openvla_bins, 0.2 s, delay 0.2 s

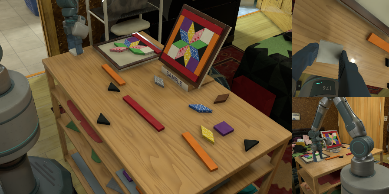R -326 -224 1548, 11 87 49, 68 29 -68, 54. Base. Camera 840, 2 -79 -61

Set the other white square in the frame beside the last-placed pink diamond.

160 116 151 126 135 131 142 128 128 128
